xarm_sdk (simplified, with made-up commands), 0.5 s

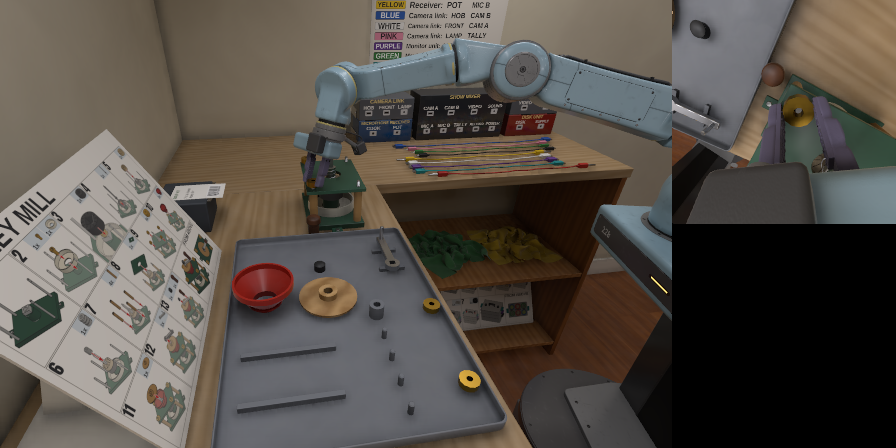R 814 -27 122, 22 28 -94, 80 -60 1, 25. Camera 710 713 451, 8 -86 -50, -100 -9 0
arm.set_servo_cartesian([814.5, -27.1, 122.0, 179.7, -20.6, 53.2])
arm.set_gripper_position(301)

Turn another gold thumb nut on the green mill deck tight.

arm.set_servo_cartesian([821.9, -20.2, 122.0, 180.0, -20.5, 14.3])
arm.set_gripper_position(268)
